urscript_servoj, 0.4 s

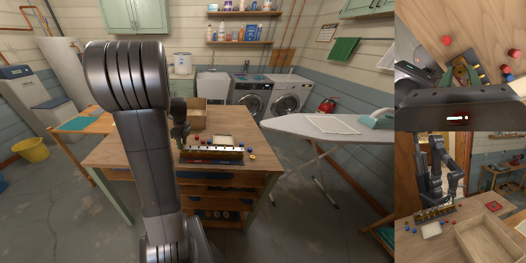R joints 11 18 95 0 66 129, 438 -139 947, 0 0 -100, 65 -76 0, 35. Torso joints 357. Base. Camera -87 -31 1415, 76 -28 -58, -35 -94 0
servoj([0.1889, 0.3182, 1.6664, -0.0008, 1.1561, 2.2497])
rq_move(174)
set_torso([0.357])
set_base([0.000, 0.000, 0.0000])

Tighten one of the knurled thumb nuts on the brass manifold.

servoj([0.1894, 0.3176, 1.6669, -0.0007, 1.1566, 1.2903])
